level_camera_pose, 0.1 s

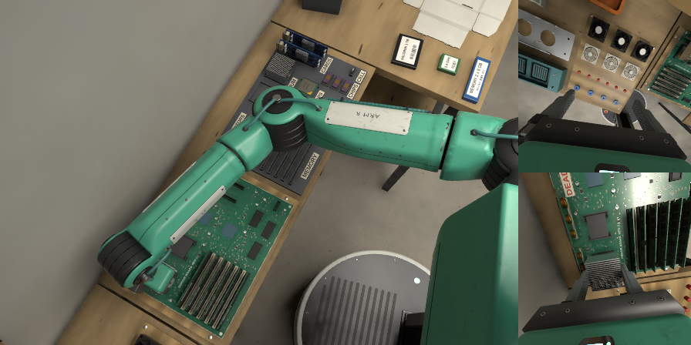R -221 916 110, 0 100 0, 88 0 -48, 57. L -172 757 -197, 0 100 0, 27 0 96, 110. Base. Camera 981, 0 94 35, 100 0 0
R445729278500600500588500452057 L457689201500600500527500596110 B500500500

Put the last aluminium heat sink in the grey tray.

R447726283500600500588500452047
